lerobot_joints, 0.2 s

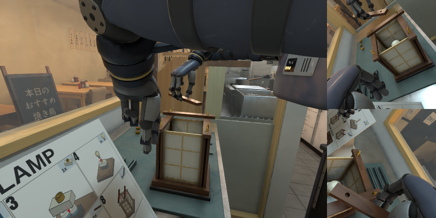R joints 88 51 -87 133 59 -71 57, 440 -102 273, 0 -1 -100, 87 49 0, 17, tips 15 29 124, 24 60 126, 6 61 125, -10 43 56, -22 41 51. L joints 72 55 -69 90 112 -76 -60, 521 230 244, 0 0 -100, 0 100 0, 20, tips 15 -29 124, 24 -65 125, 6 -64 125, -10 -40 66, -21 -39 60. Torso joints 765. Base. Camera 482 520 380, 4 -97 -24, -100 -5 2
{"right_j1.pos": 87.7, "right_j2.pos": 51.0, "right_j3.pos": -86.7, "right_j4.pos": 133.0, "right_j5.pos": 59.4, "right_j6.pos": -70.7, "right_j7.pos": 57.3, "right_grip.pos": 17, "right_thumb_x.pos": 14.5, "right_thumb_y.pos": 29.0, "right_thumb_z.pos": 124.4, "right_index_x.pos": 24.3, "right_index_y.pos": 59.9, "right_index_z.pos": 125.7, "right_middle_x.pos": 5.8, "right_middle_y.pos": 61.4, "right_middle_z.pos": 125.0, "right_ring_x.pos": -10.0, "right_ring_y.pos": 43.1, "right_ring_z.pos": 56.0, "right_little_x.pos": -22.1, "right_little_y.pos": 41.5, "right_little_z.pos": 50.8, "left_j1.pos": 72.4, "left_j2.pos": 55.2, "left_j3.pos": -69.4, "left_j4.pos": 90.4, "left_j5.pos": 111.5, "left_j6.pos": -76.1, "left_j7.pos": -59.5, "left_grip.pos": 21, "left_thumb_x.pos": 14.8, "left_thumb_y.pos": -29.2, "left_thumb_z.pos": 124.1, "left_index_x.pos": 23.6, "left_index_y.pos": -64.6, "left_index_z.pos": 125.2, "left_middle_x.pos": 6.5, "left_middle_y.pos": -64.2, "left_middle_z.pos": 125.1, "left_ring_x.pos": -9.8, "left_ring_y.pos": -40.3, "left_ring_z.pos": 66.0, "left_little_x.pos": -21.4, "left_little_y.pos": -39.1, "left_little_z.pos": 59.6, "t1.pos": 764.6, "forward.pos": 0.0, "left.pos": 0.0, "turn_left.pos": 0.0}

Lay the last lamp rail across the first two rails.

{"right_j1.pos": 89.8, "right_j2.pos": 45.7, "right_j3.pos": -88.0, "right_j4.pos": 129.3, "right_j5.pos": 63.1, "right_j6.pos": -66.3, "right_j7.pos": 50.5, "right_grip.pos": 2, "right_thumb_x.pos": 18.1, "right_thumb_y.pos": 49.6, "right_thumb_z.pos": 118.1, "right_index_x.pos": 21.8, "right_index_y.pos": 47.9, "right_index_z.pos": 121.8, "right_middle_x.pos": 5.5, "right_middle_y.pos": 53.6, "right_middle_z.pos": 121.4, "right_ring_x.pos": -10.3, "right_ring_y.pos": 42.6, "right_ring_z.pos": 55.8, "right_little_x.pos": -21.7, "right_little_y.pos": 41.5, "right_little_z.pos": 50.7, "left_j1.pos": 72.7, "left_j2.pos": 55.2, "left_j3.pos": -69.2, "left_j4.pos": 90.4, "left_j5.pos": 111.7, "left_j6.pos": -76.4, "left_j7.pos": -59.3, "left_grip.pos": 21, "left_thumb_x.pos": 14.7, "left_thumb_y.pos": -29.1, "left_thumb_z.pos": 124.5, "left_index_x.pos": 23.3, "left_index_y.pos": -64.5, "left_index_z.pos": 125.7, "left_middle_x.pos": 6.5, "left_middle_y.pos": -64.1, "left_middle_z.pos": 125.1, "left_ring_x.pos": -9.9, "left_ring_y.pos": -40.2, "left_ring_z.pos": 65.3, "left_little_x.pos": -20.8, "left_little_y.pos": -39.2, "left_little_z.pos": 59.1, "t1.pos": 761.2, "forward.pos": 0.0, "left.pos": 0.0, "turn_left.pos": 0.0}
